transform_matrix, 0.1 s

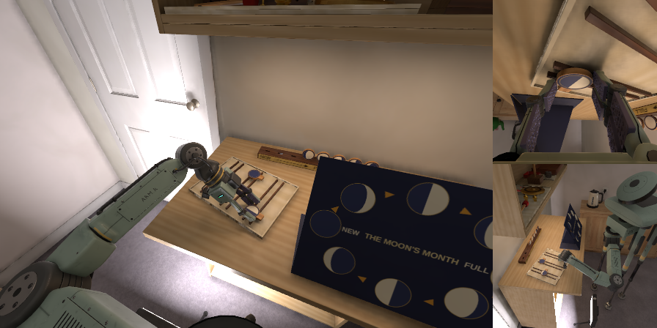R 592 -134 37, -25 -59 -76, 92 -38 -1, 51. Base. Camera 239 -23 512, 75 -21 -63, -26 -96 0
matrix: 0.288 0.925 -0.249 0.592 0.708 -0.381 -0.594 -0.134 -0.644 -0.005 -0.765 0.037; gripper: 0.051
base: 0.000 0.000 0.000

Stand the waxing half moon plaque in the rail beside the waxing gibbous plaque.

matrix: 0.288 0.925 -0.249 0.592 0.708 -0.380 -0.595 -0.134 -0.645 -0.005 -0.765 0.038; gripper: 0.014
